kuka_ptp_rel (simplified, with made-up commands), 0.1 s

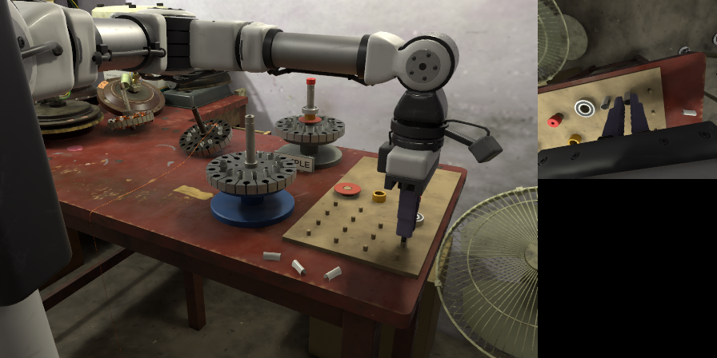R joints -9 85 93 108 95 88 3, 575 -342 44, 0 0 -100, -98 21 0, 10. Torso joints 591. Base. Camera 9 -319 354, 87 28 -41, 30 -95 -1

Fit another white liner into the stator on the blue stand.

PTP_REL {A1 -0.17, A2 0.58, A3 -0.74, A4 0.37, A5 -0.78, A6 0.54, A7 0.11}
GRIP(9.2)
